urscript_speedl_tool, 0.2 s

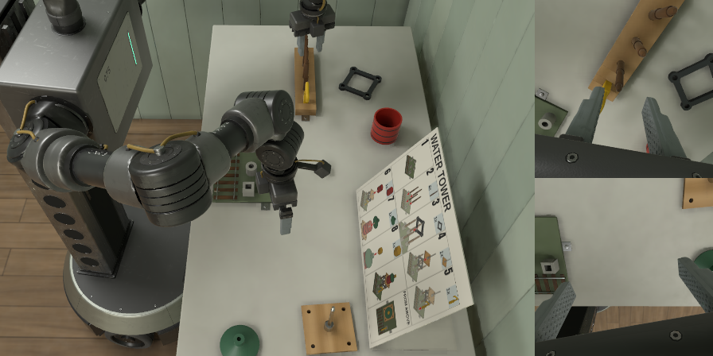R 19 996 629, 0 100 0, 21 0 -98, 110. L 112 1047 1168, 0 100 0, 95 0 32, 42. Base. Camera 1989, 0 82 57, 100 0 0

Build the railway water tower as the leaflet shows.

speedl(in_tool([0.000, 0.000, 0.000, 0.00, 0.00, 0.00]), a=5) # right
rq_move(0) # right
speedl(in_tool([0.031, -0.014, 0.041, 0.00, -0.01, 0.67]), a=5) # left
rq_move(158) # left
set_base([0.000, 0.000, 0.00])
